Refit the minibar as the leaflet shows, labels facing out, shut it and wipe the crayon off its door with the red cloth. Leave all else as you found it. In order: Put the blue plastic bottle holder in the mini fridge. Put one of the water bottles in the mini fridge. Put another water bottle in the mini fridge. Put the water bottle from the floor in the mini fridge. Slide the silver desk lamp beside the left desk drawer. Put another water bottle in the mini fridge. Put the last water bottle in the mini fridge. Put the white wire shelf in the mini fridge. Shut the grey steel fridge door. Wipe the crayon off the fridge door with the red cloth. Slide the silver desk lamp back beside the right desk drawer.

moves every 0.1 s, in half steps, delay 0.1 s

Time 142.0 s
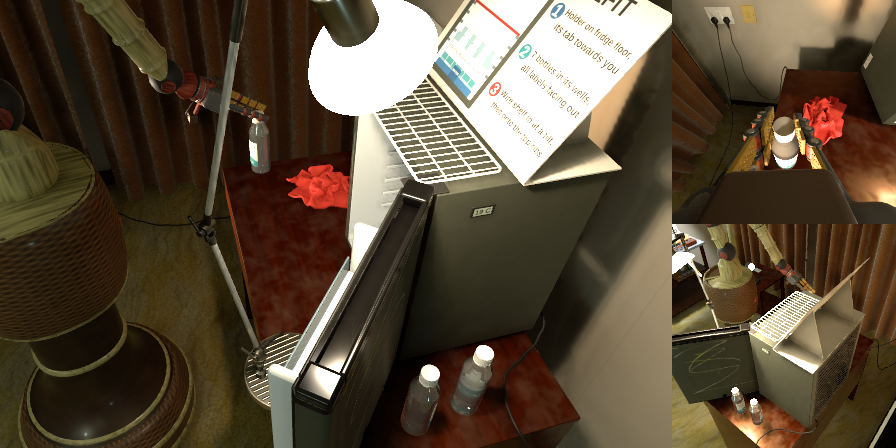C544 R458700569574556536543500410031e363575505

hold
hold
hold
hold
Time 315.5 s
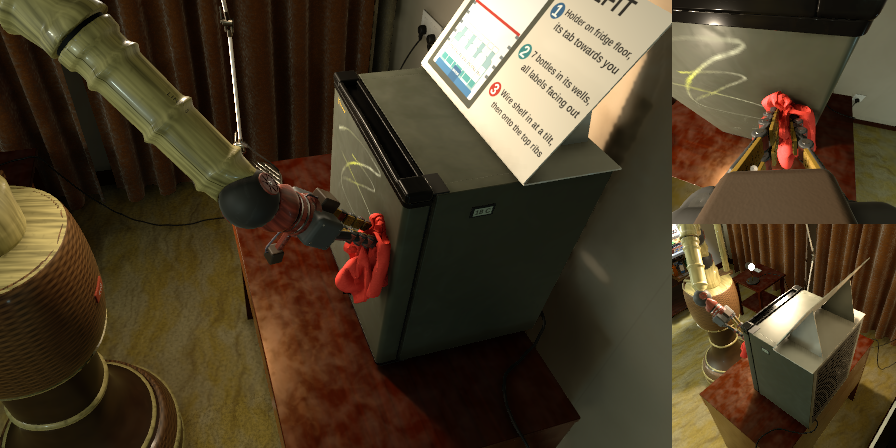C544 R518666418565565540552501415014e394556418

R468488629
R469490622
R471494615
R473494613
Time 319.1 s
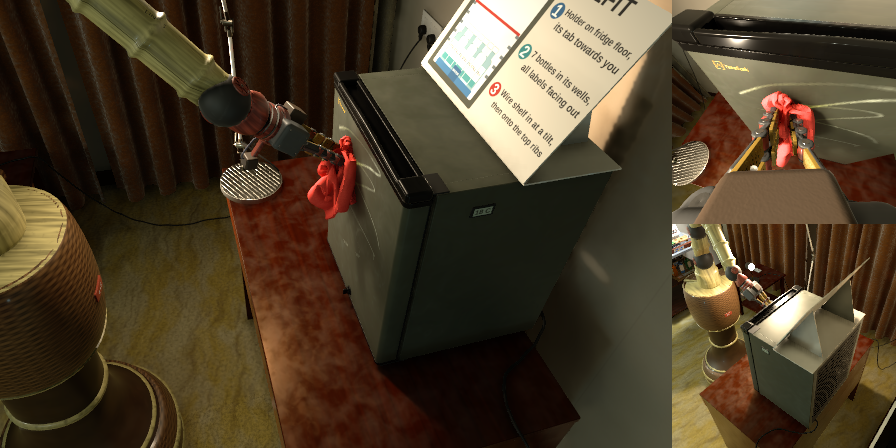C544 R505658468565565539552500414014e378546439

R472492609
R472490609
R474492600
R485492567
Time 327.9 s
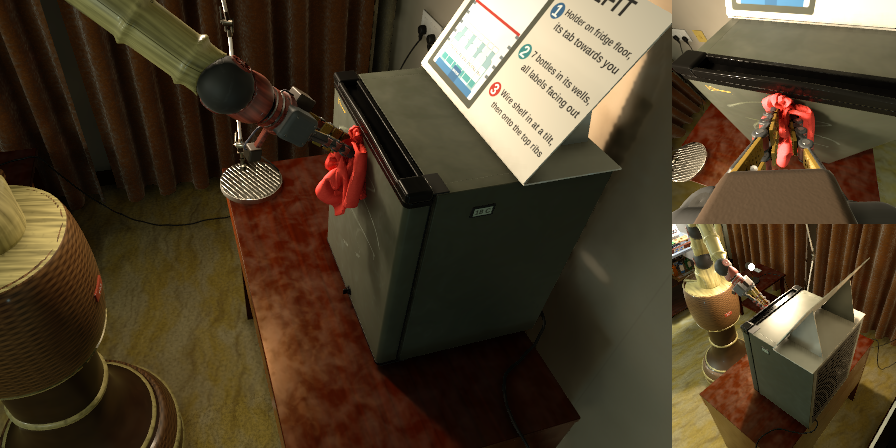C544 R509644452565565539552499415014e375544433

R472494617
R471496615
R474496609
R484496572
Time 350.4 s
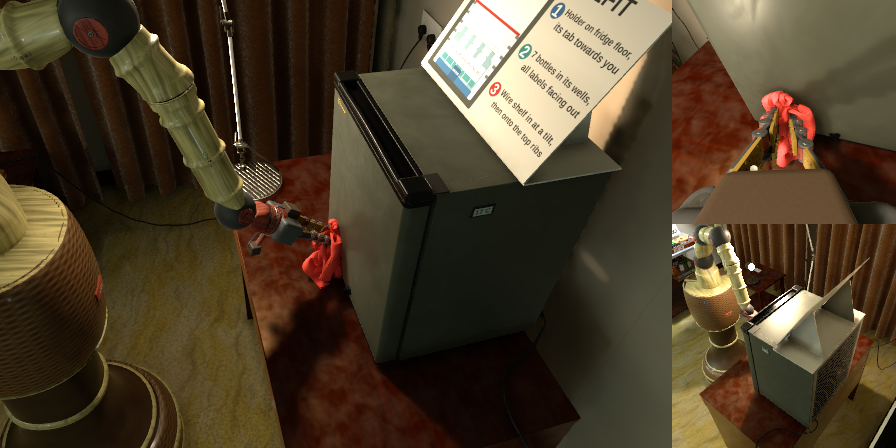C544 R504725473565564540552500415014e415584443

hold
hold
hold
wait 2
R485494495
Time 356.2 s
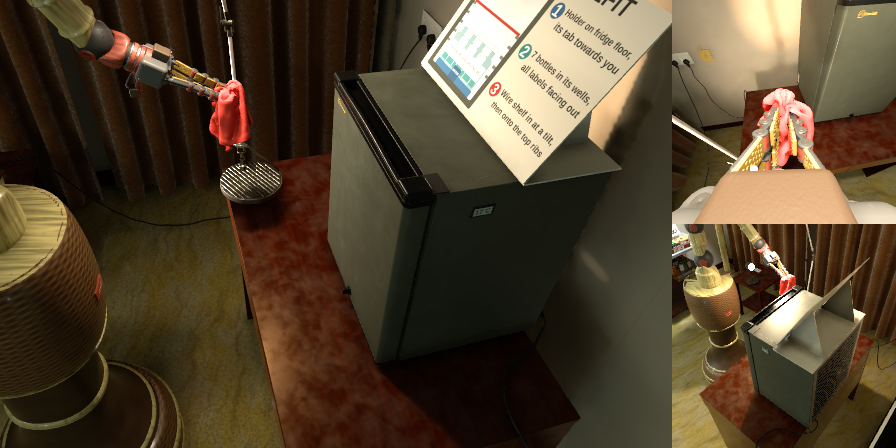C544 R439664530587548511513500401013e349545467

R535532508499492502500
R557554515497488505500
R569566521497484507500
R575572524497482507500
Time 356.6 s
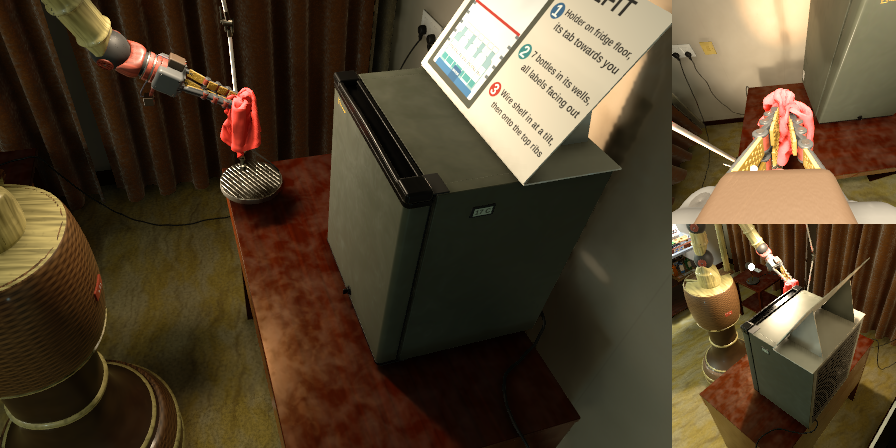C544 R450674533584552517520499402013e358550473

R577572523499480506500
R577574521500478508500
R577574521498478509500
R577574523497478507500
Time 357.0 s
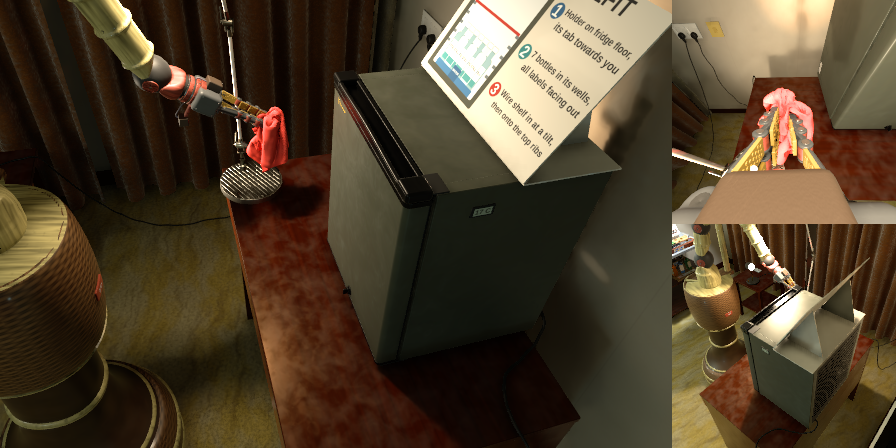C544 R466690538578557527534499406013e374561480

R577574523497478507500
R577574523497478507500
R577572523497480507500
R573574522499480506500
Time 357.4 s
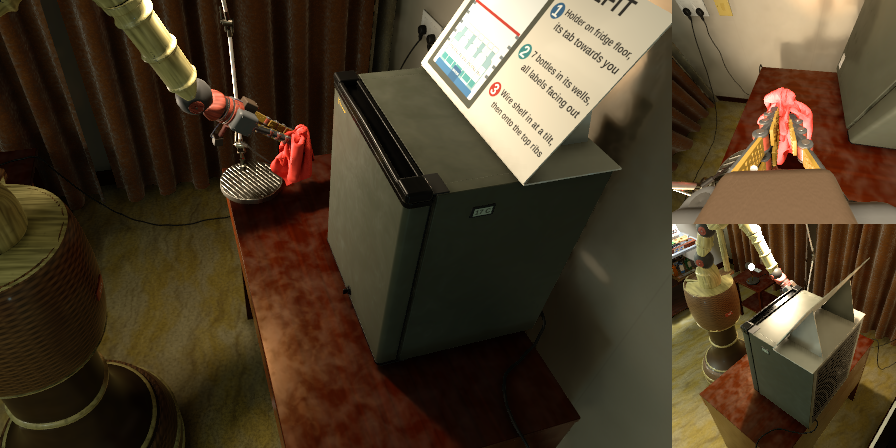C544 R482706543571561536546499411013e390574484

R567574521499482506500
R554576518499486504500
R543574517499490502500
R529574512500492500500
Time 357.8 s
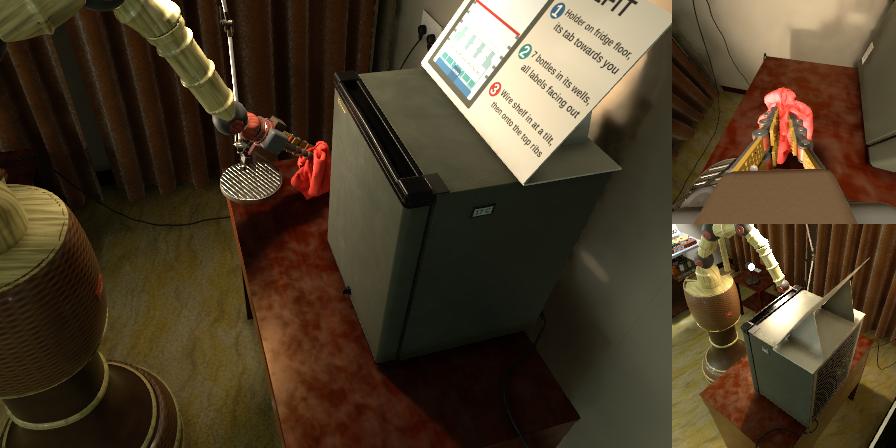C544 R494721547565564541553500416013e400585486

R521572511
R517572510
R515568511
R512560507
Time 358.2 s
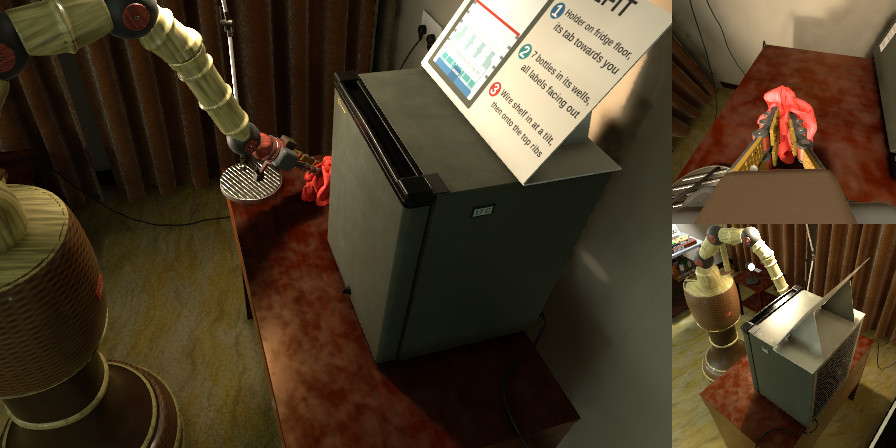C544 R499738550564564542555500417013e410602491

R510548506
R504526501
R500506500
hold
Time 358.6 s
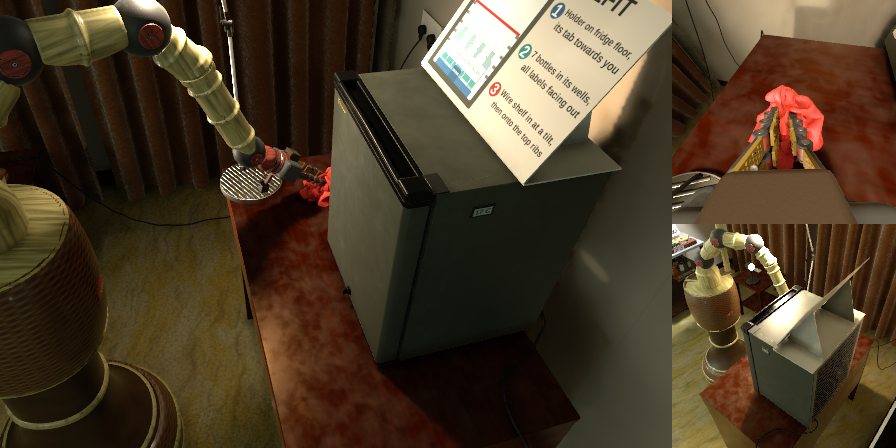C544 R501745551564564542555500417013e412608492

hold
R498498499
R500498498500498500500
hold
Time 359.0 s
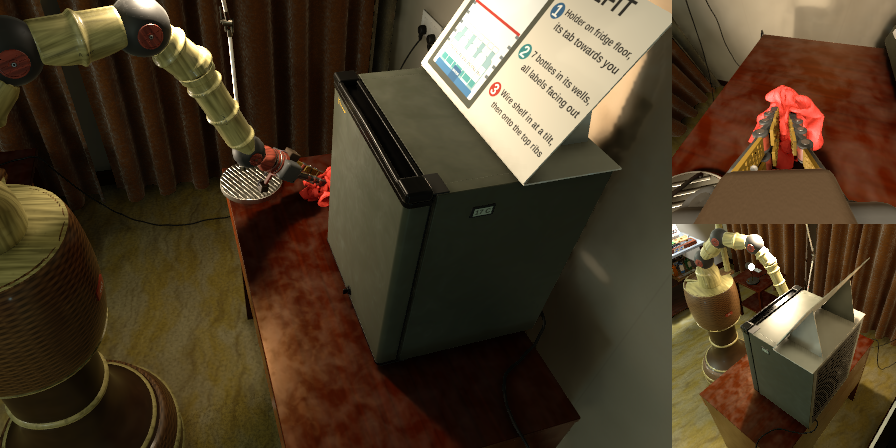C544 R501745551564564542556500417013e412609492

R498496499500498500540
R498496499500498500540
R498496499500498500540
R500496498500500500540
R498496499500500500540
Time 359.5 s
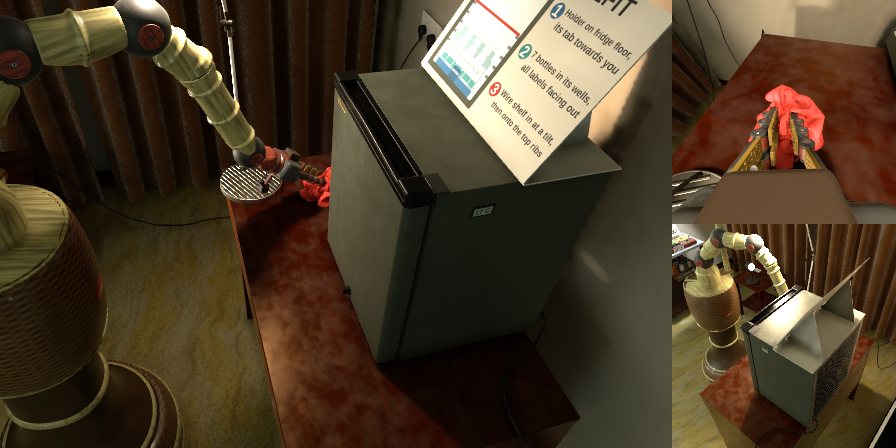C544 R501745551564564543556500417021e412609492

R498494499500500500540
R498494499500500500540
R500494498500500500540
R499496496500500500540
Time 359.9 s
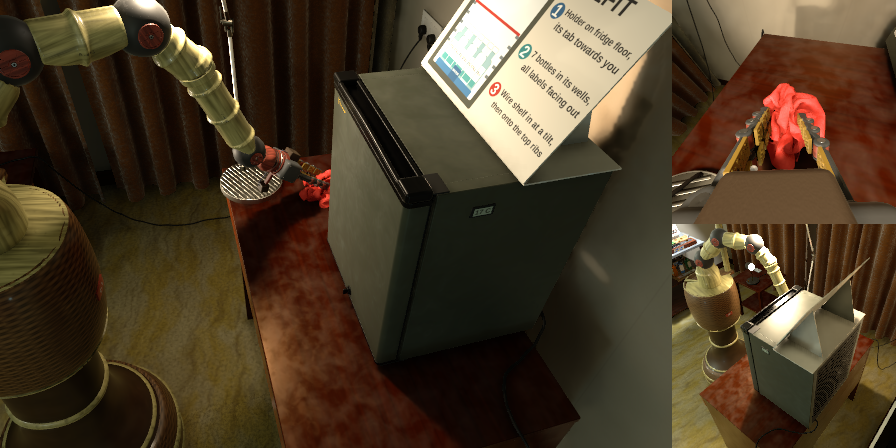C544 R500745551564564542556499417053e412608492

R499496496502500500537
hold
R498496499
hold
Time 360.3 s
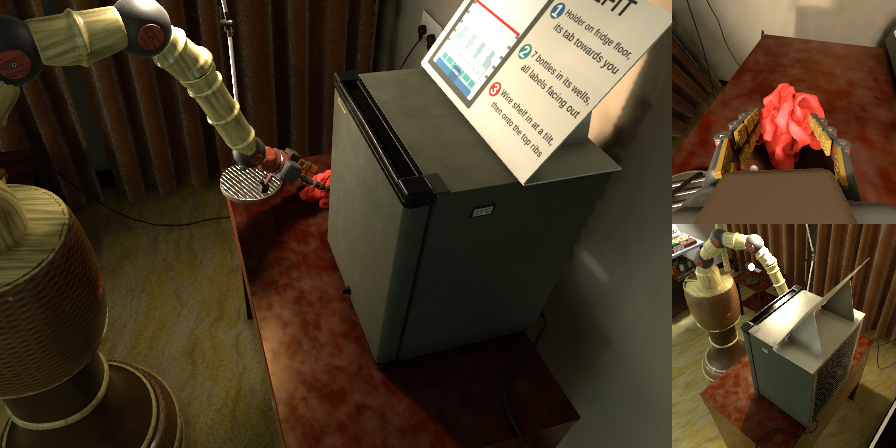C544 R501745551564564543556500417089e412609492

hold
R495484495
R487462489
R475432481
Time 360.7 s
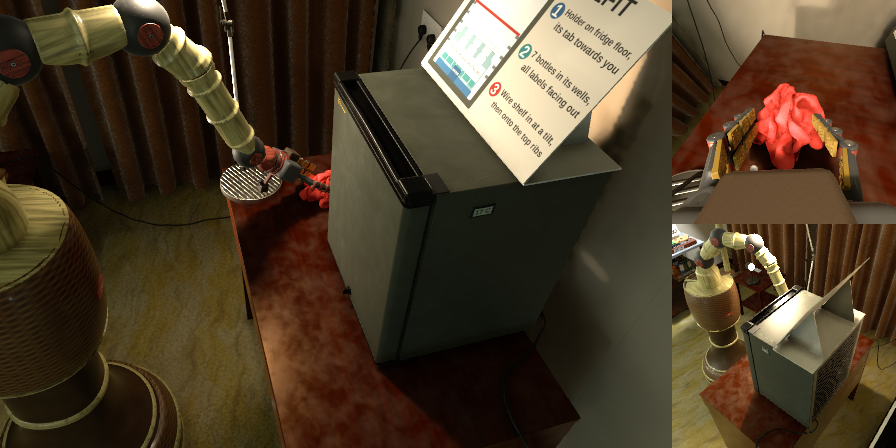C544 R500743551564564543556500417090e411606491

R464410476
R453400468
R444402462
R439410457
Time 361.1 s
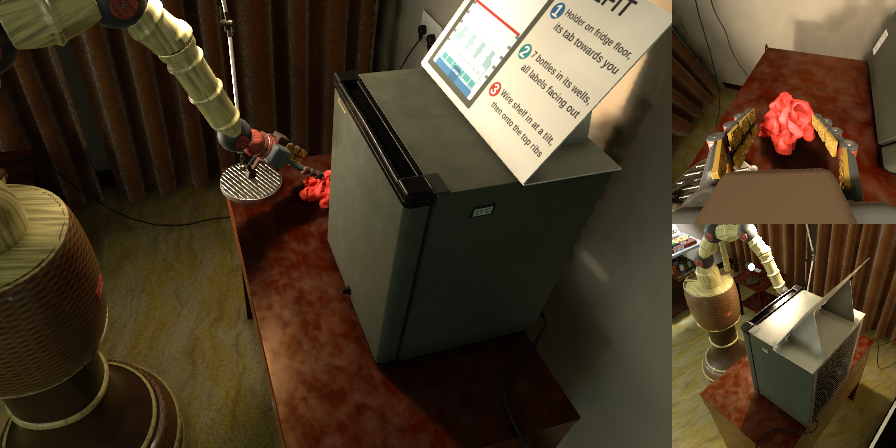C544 R492726546564564543556500417090e405593487

R436416455
R443426460
R453442468
R470464478
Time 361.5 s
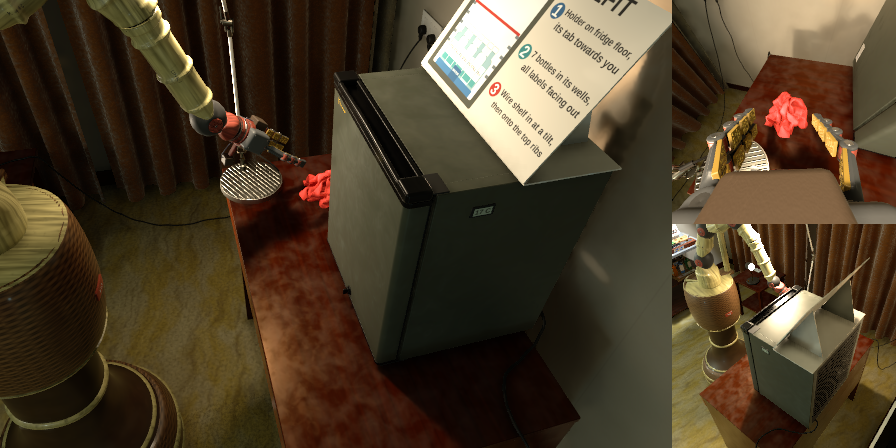C544 R479709537564564543556500417090e391573478

hold
hold
hold
R498494499
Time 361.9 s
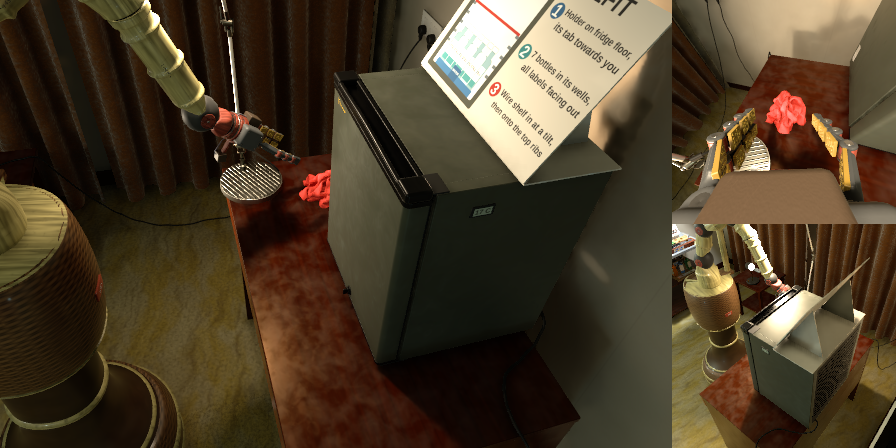C544 R478708536564564543556500417090e390572477

hold
hold
R495494497
R495492497
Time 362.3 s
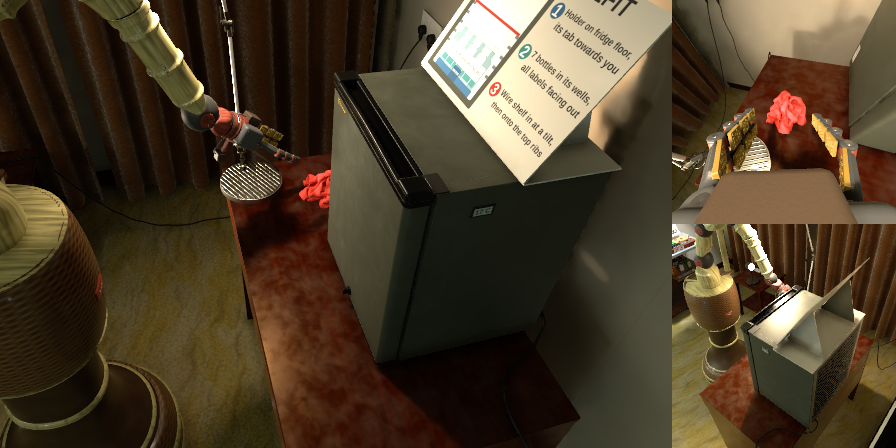C544 R477707536564564543556500417090e389571477

hold
hold
hold
R476500503499508502480
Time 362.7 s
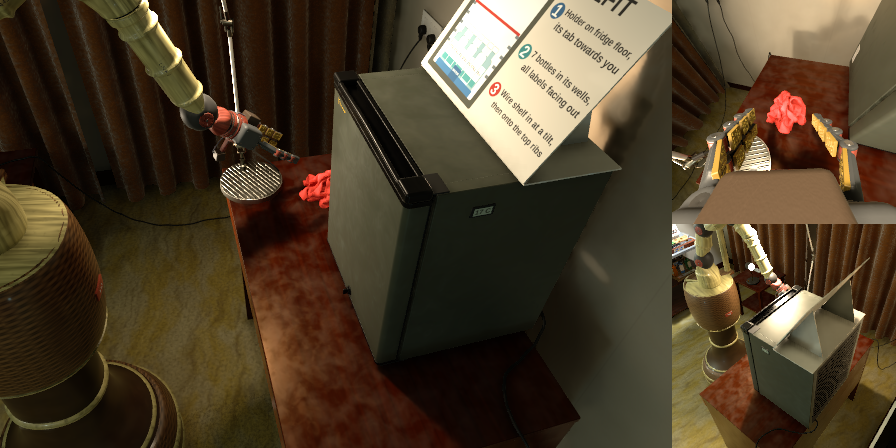C544 R477707536564564543556500417090e389571476

R449504510497516505500
R422506516495526505500
R408508519496532507500
R399512526496536507500
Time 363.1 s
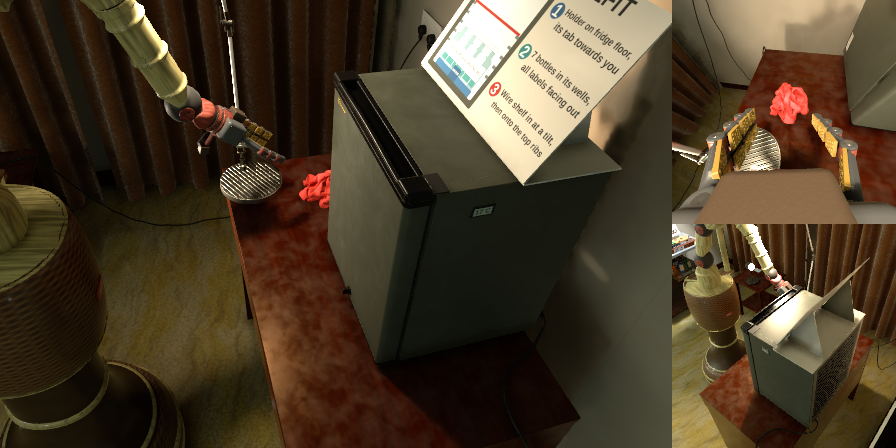C544 R464709539567567531541500409086e381569484

R398514530497538507500
R397514532499540506500
R397512534499540504500
R398512540499540502500
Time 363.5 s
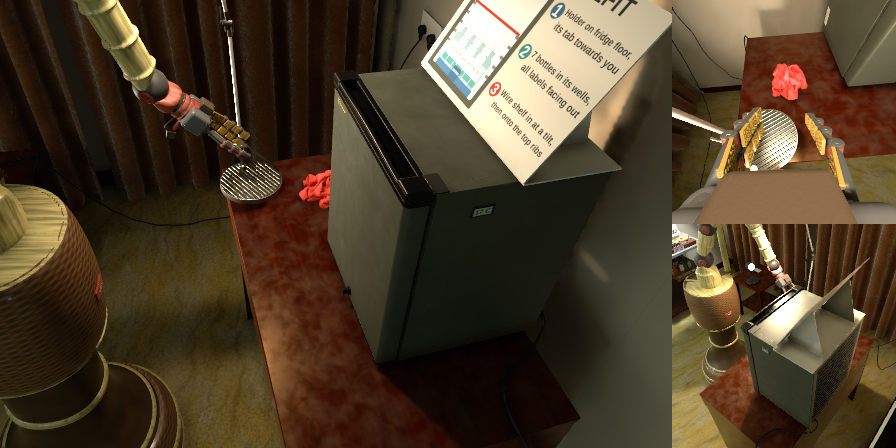C544 R443712546570570511515500401070e369569498

R404514547500540500500
R419514556499540496500
R437512566499540494500
R463510578498540492500
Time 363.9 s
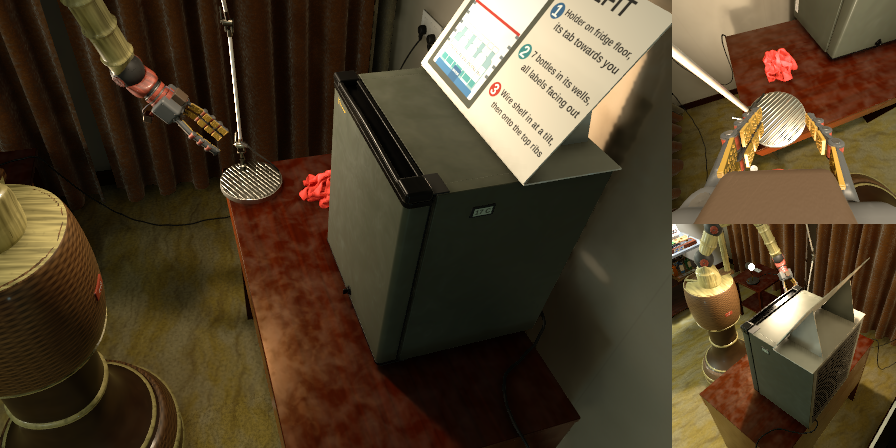C544 R427715557572568490487500401070e359576514

R485510586498538490500
R507512585497538488500
R520516577497536486500
R529522563494534485500
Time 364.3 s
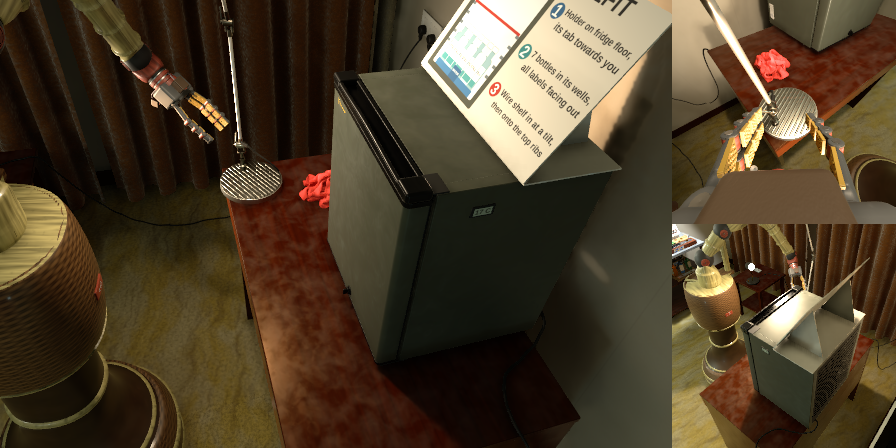C544 R426718573572563471463499407070e357588526

R529530547492534483500
R524538523492534481500
R517542504490530482500
R512538491491524486500
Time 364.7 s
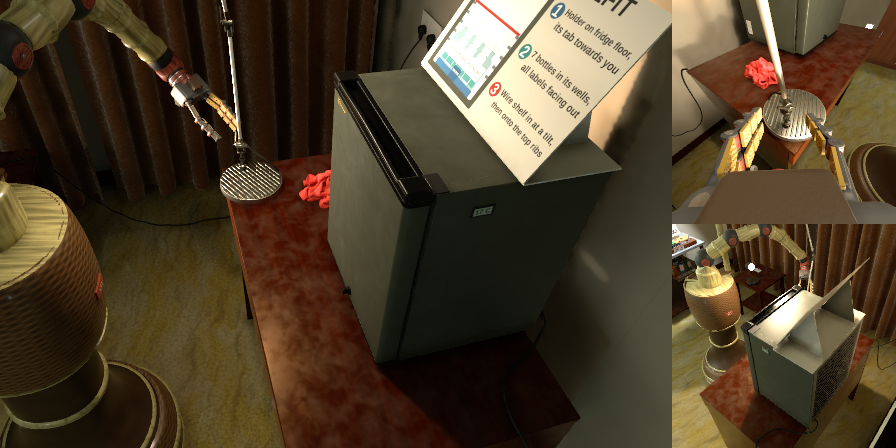C544 R431725581568553449440499420070e361613539

R507528488493518489500
R504514491
hold
hold
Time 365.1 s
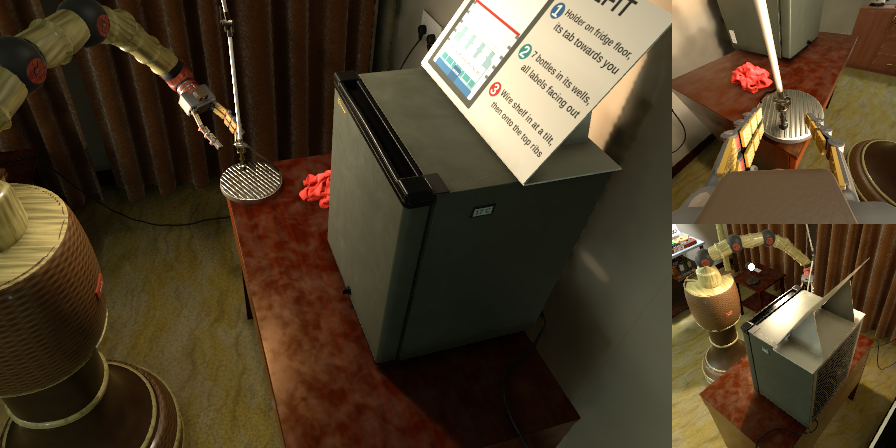C544 R433731580565547440432500427070e364630543

hold
hold
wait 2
R501498498
hold
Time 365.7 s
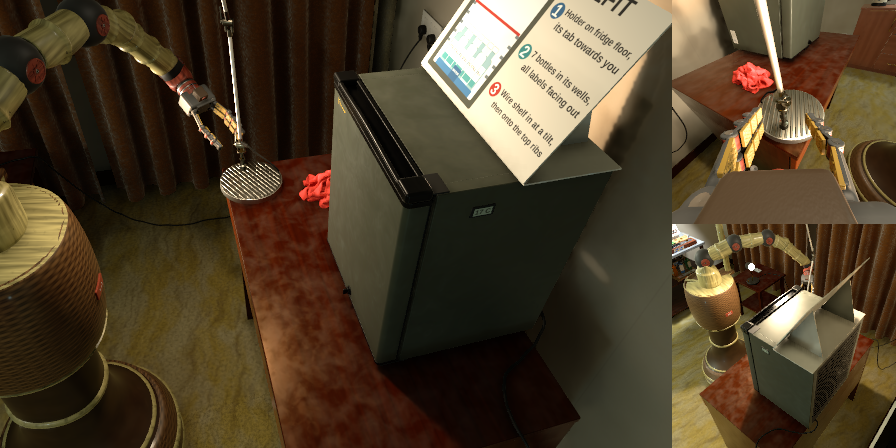C544 R433731580565547440432500426070e364630543

hold
hold
R514502482
R530508468500498500500
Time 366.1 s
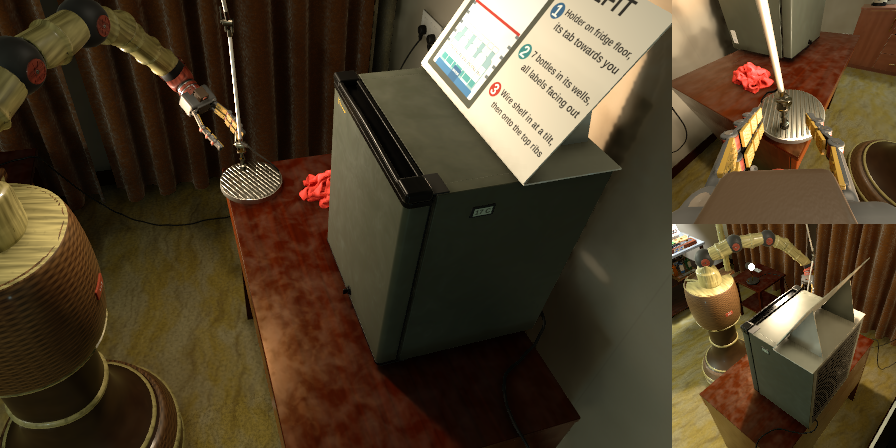C544 R434732579565547440432500426070e364630543

R543510455500496500500
R545504457
R540500460
R532496468
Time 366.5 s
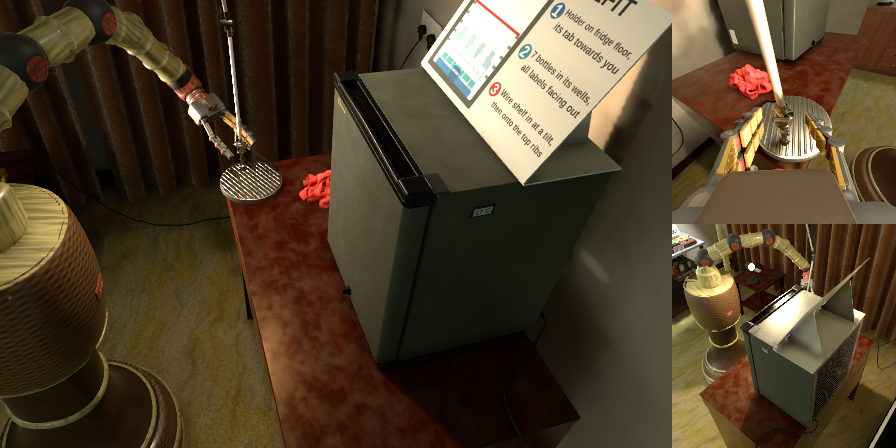C544 R443734571566547441434500425070e370627540

R516496482
R504494493
hold
R498494499500500500460
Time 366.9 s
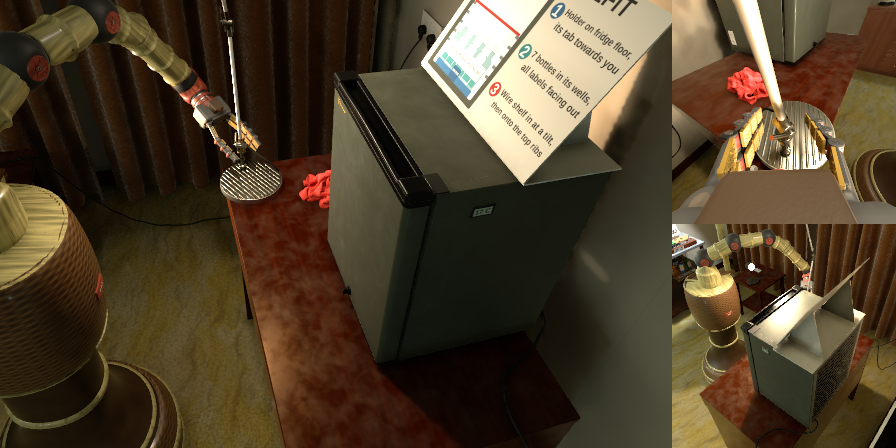C544 R445734569566547441434500425070e371626539

R499496496500500500460
R499496496500500500460
hold
R498496499501500498460
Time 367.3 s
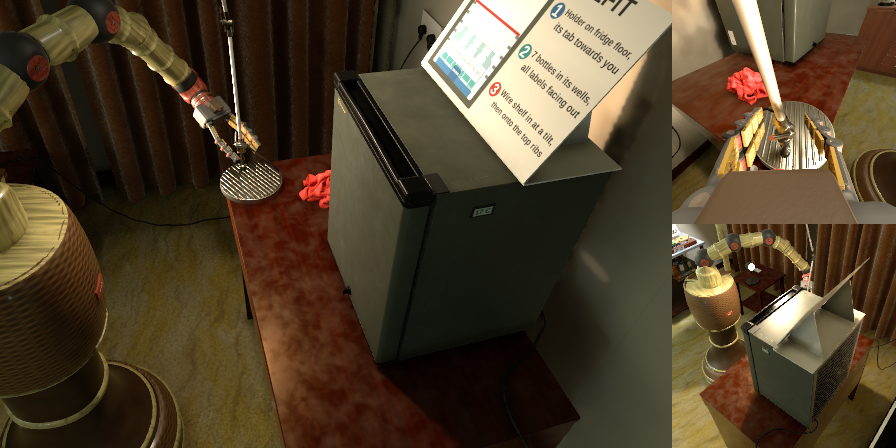C544 R446734569566547441434499425064e372626539

R498496499501500498460
R498496499500500500460
R500494498500500500460
R499494496500500500465
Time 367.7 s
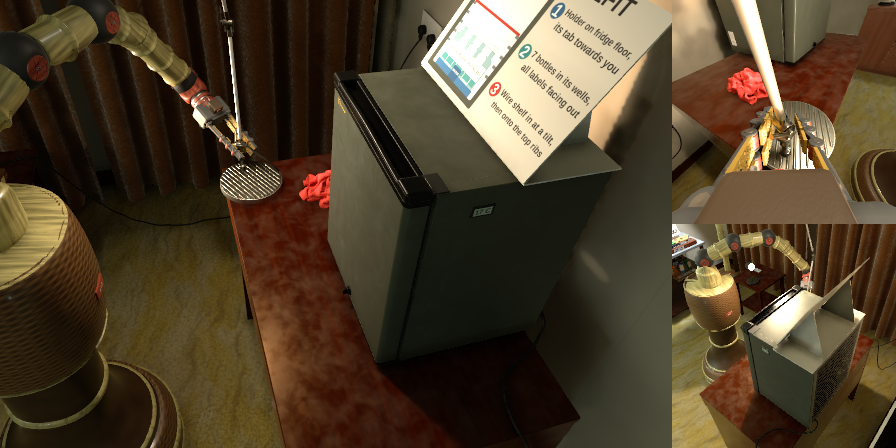C544 R446734569566547442434500425031e371626539

hold
hold
hold
hold
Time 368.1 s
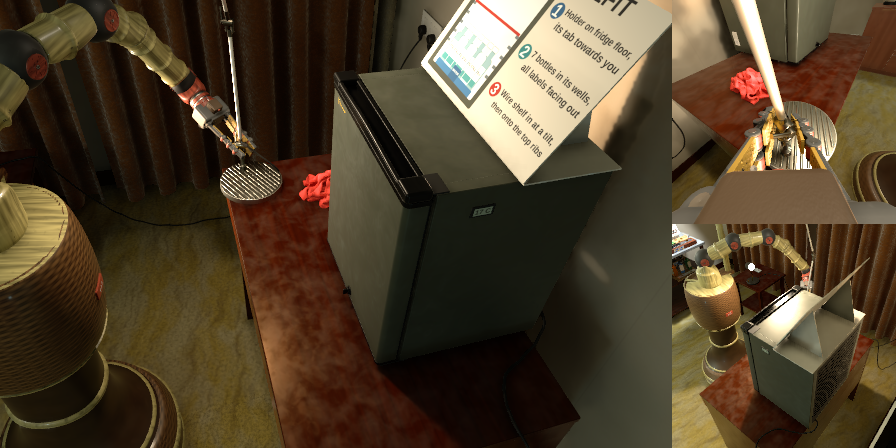C544 R446734569568547443436501424027e371625539

hold
R502496481
R509494459500508502500
R519494432500512500500
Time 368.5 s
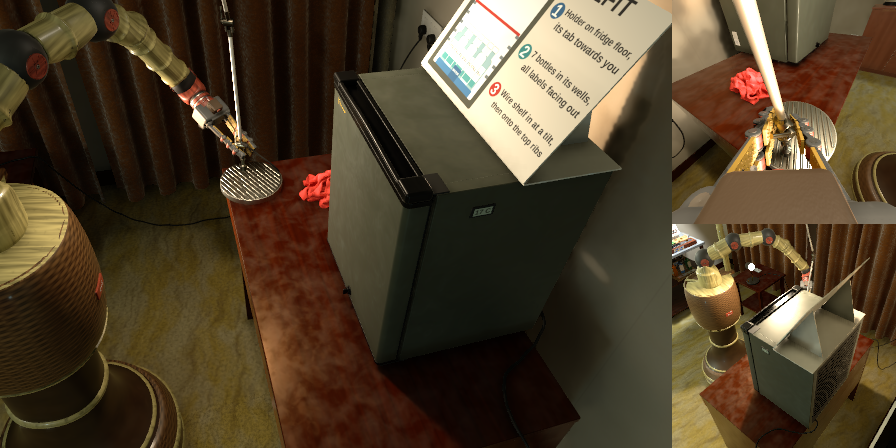C544 R446734567567547442435500424027e372624538

R525494414500512500500
R526494408
R526494410502506500500
R524494410501506498500
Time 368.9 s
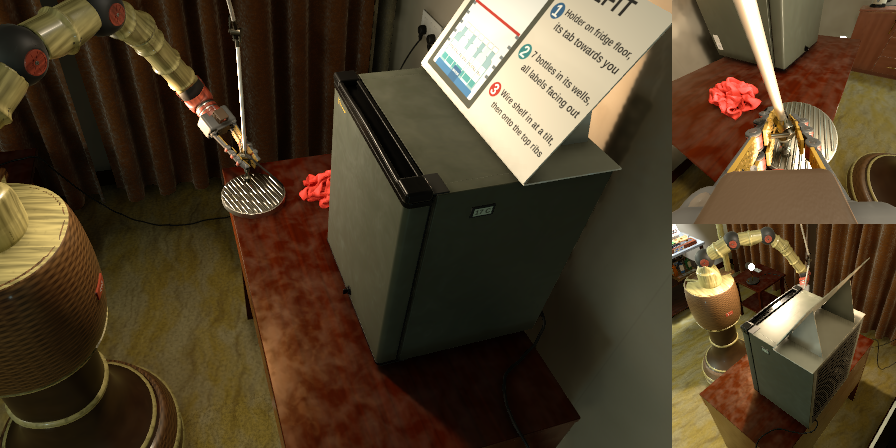C544 R451734553564547439431499428026e377619535

R524494410
R522494409501504498500
R524494408
R521494407
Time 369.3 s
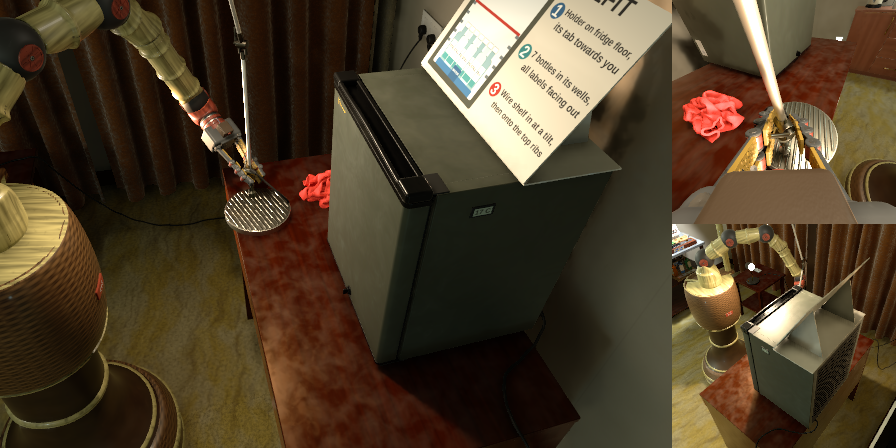C544 R456733534562547437429499429026e384611527

R520494409
R518494410
R518494410501500498500
R517494408501498498500
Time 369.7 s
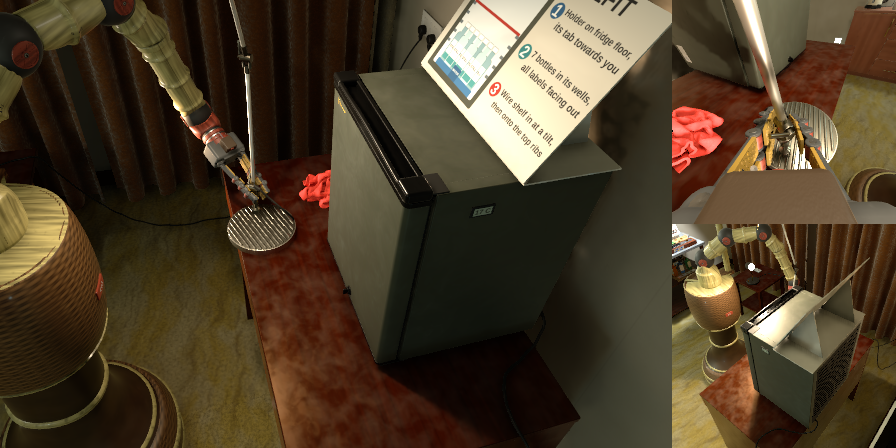C544 R460733517563547438430499429026e389606520

R517494406501496498500
R516494408501496498500
R516494408501494498500
R516494408501494498500
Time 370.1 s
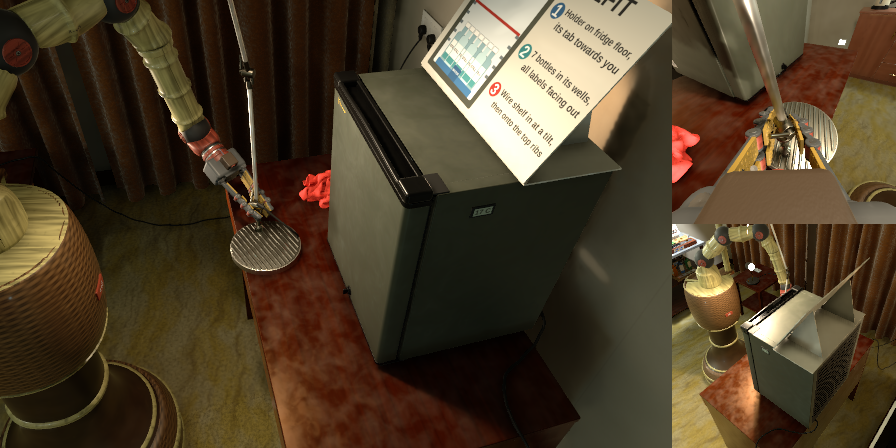C544 R464733499566547441433499425026e394601512

R516494408501492498500
R516494408501492498500
R516494408501490498500
R516494408501488498500
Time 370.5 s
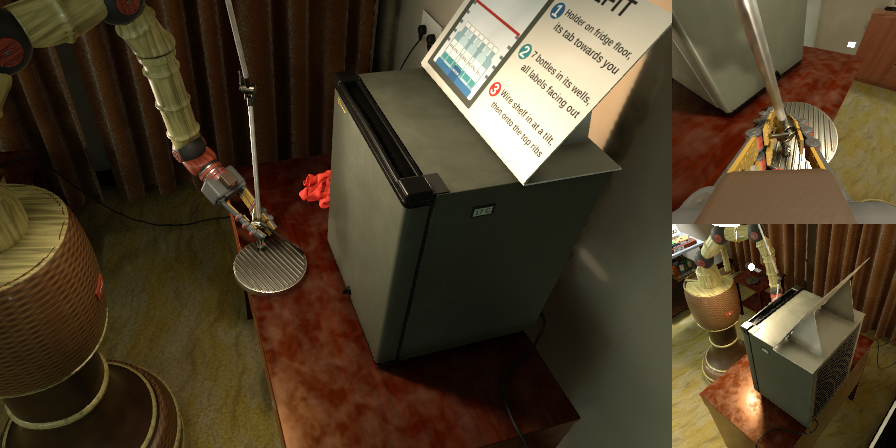C544 R467733484570547445439499421026e399599505

R514494409501486498500
R514494409502484500500
R516494408502482500500
R516494408502482500500
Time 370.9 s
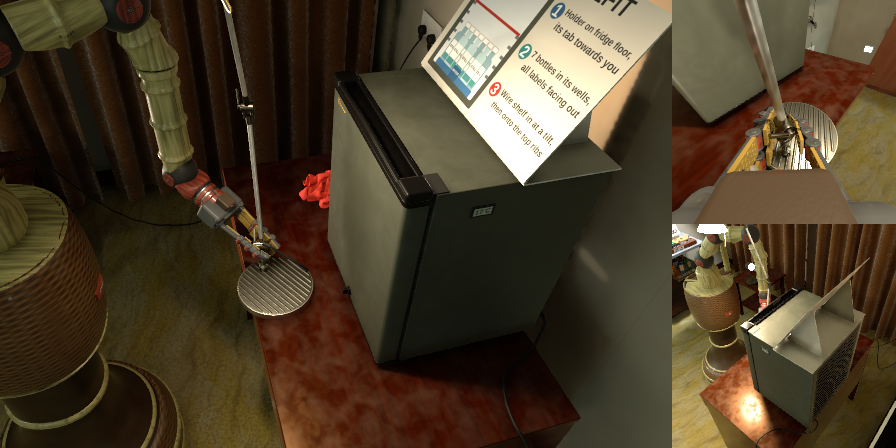C544 R471733464577547457452499412026e407597488

R514494409502480500500
R514494409502478500500
R514494412502476500500
R515494416502476500500
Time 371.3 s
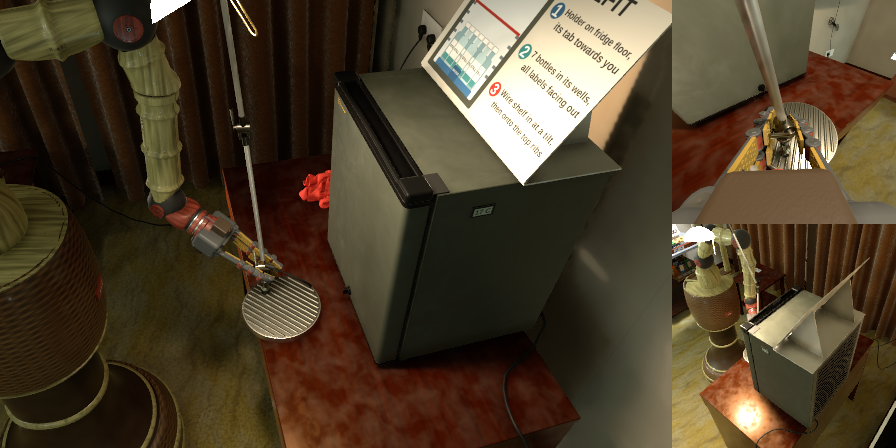C544 R473733448584546472469499405026e414596467

R515494423504476499500
R514494427504476501500
R513494431504476501500
R512494436504474501500
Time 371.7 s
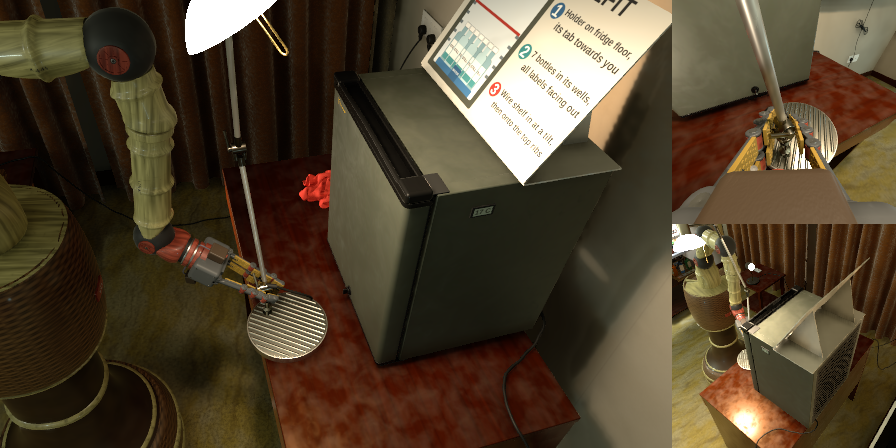C544 R475733435588546488487499401026e418597448

R513494440504474501500
R511494442504476501500
R512494444504476501500
R510494444504476501500
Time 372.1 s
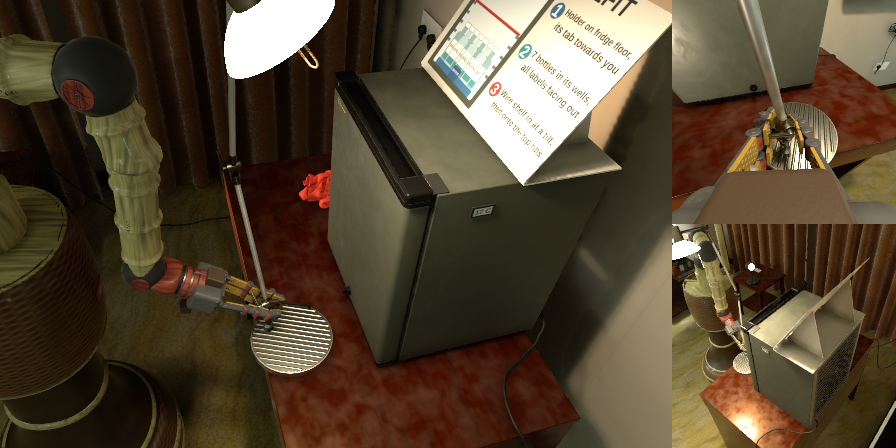C544 R476733423588546509511499401026e417597418

R508494445502474501500
R506494447502474501500
R506494447502476501500
R507494449502476501500
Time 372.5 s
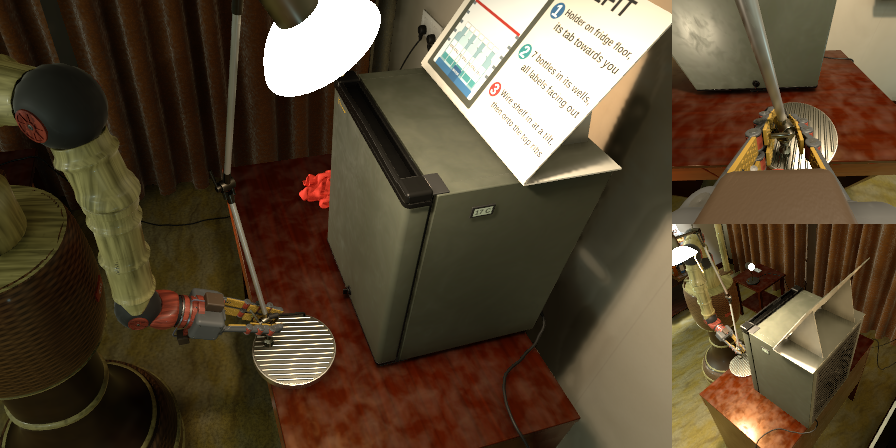C544 R477733414584546527532498405026e412597399

R505494450502476501500
R503494450502476501500
R500494449502476501500
R499494453502478501500
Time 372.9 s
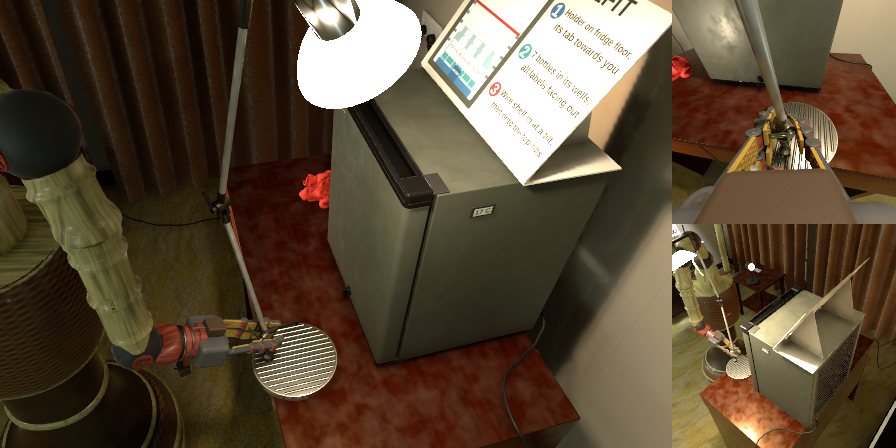C544 R477733406578546543549499413026e409598389

R499494459500484502500
R499494471500490502500
R500494484
hold
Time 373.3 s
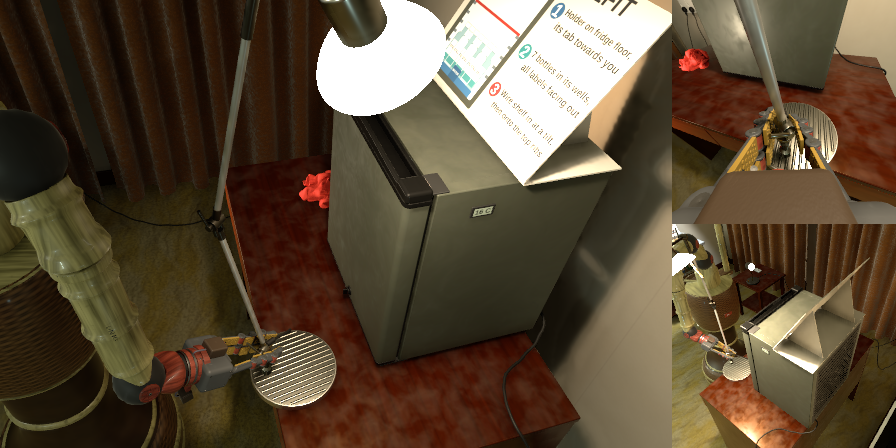C544 R476733400571546553560499420026e407599380

hold
R501494496501504504538
hold
Re511496493
hold
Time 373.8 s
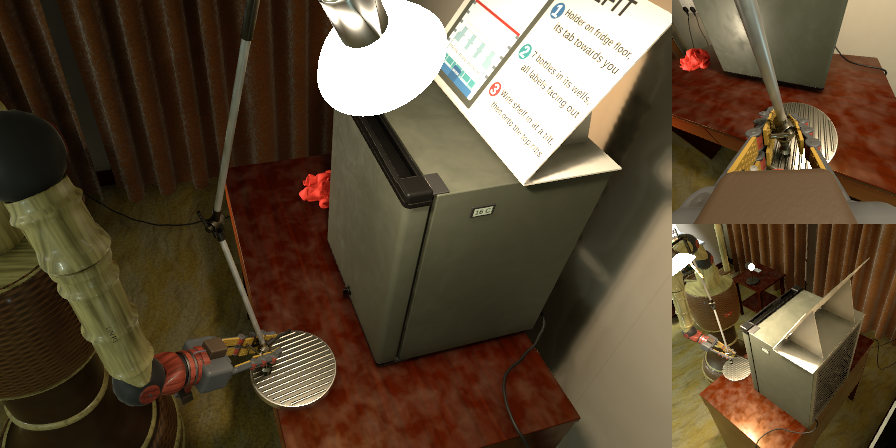C544 R476733400571546553560499420026e407599380

hold
hold
hold
hold
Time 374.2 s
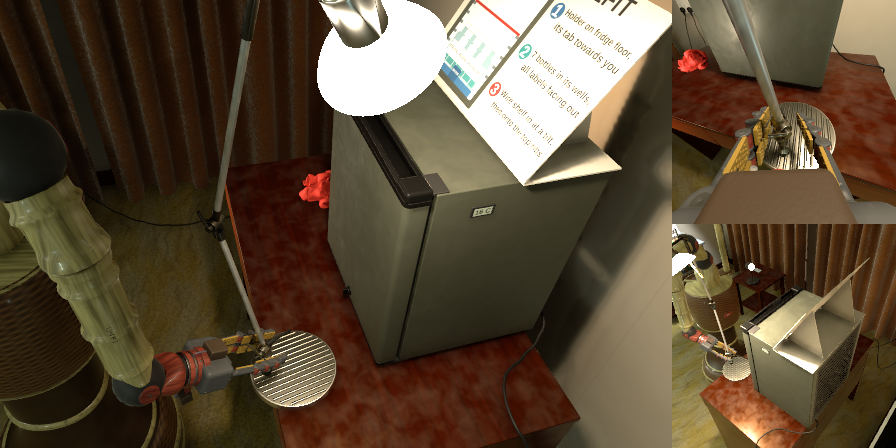C544 R476733399571547552559500419054e407599380

hold
hold
R488494493
R469490481
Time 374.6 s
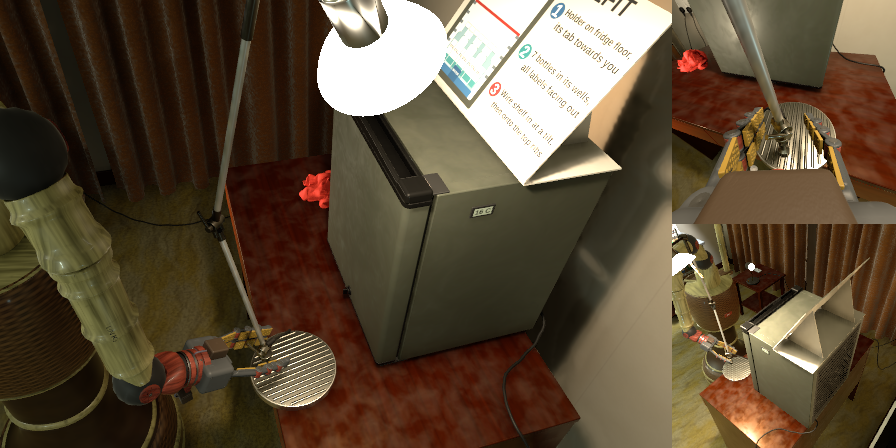C544 R476733399571547552559500419065e406598379

R447482465500500498525
R429474451
R423458444
R426442447
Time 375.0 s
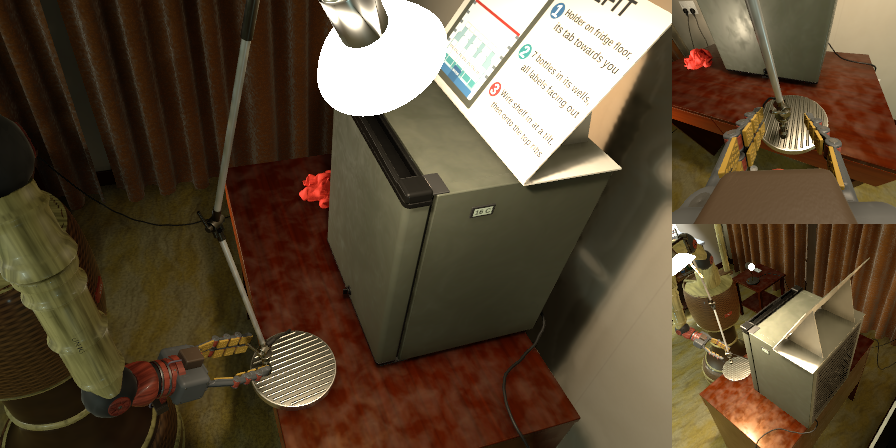C544 R465729391572547552559500419067e400596374

R439440459
R456450471
R474466484
hold
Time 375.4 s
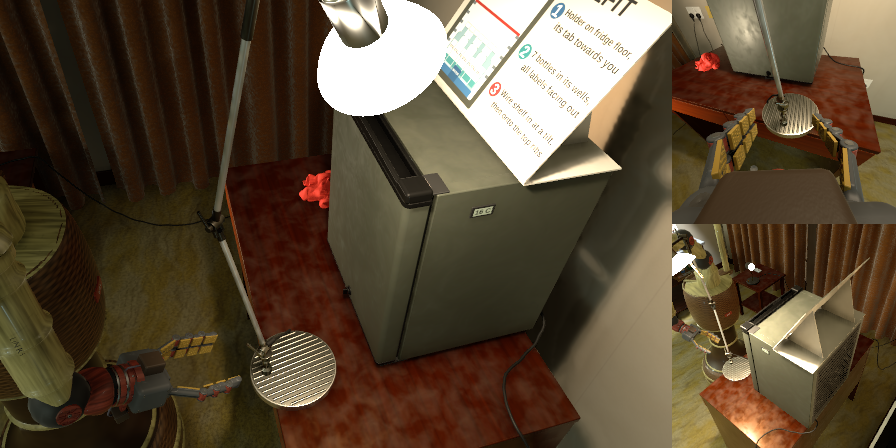C544 R453718382572547552559500419090e386585370

R496494501
hold
hold
hold
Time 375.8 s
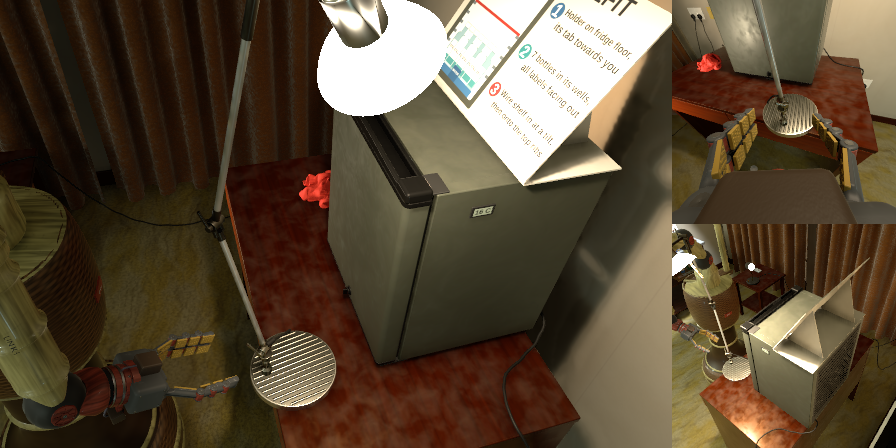C544 R453718382571547552559500419090e386585370

hold
R497496505
R497496505
hold
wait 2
